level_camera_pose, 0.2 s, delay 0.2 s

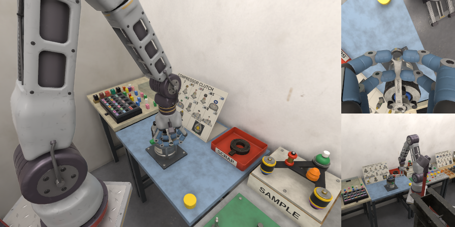R -30 496 527, 0 100 0, -99 0 -17, 13, tips 19 -16 130, 18 14 130, -18 10 130, -18 -12 129. Base. Camera 709, -3 56 83, 100 6 0
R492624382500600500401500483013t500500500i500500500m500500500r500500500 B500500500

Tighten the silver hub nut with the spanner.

R492625383500600500401500483000t499513492i501480487m501484490r501517490
